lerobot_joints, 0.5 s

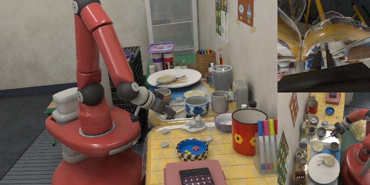R joints 1 8 -3 143 74 54 36, 391 157 515, 14 75 -65, -98 18 0, 15. Torso joints 140. Camera 1093 -564 1010, -72 59 -37, 66 74 -12
{"j1.pos": 1.2, "j2.pos": 8.1, "j3.pos": -2.7, "j4.pos": 142.6, "j5.pos": 73.5, "j6.pos": 53.6, "j7.pos": 36.5, "grip.pos": 14, "t1.pos": 139.8}

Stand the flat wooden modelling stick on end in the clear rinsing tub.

{"j1.pos": 1.3, "j2.pos": 4.7, "j3.pos": -2.9, "j4.pos": 141.9, "j5.pos": 70.9, "j6.pos": 55.0, "j7.pos": 38.8, "grip.pos": 0, "t1.pos": 139.8}
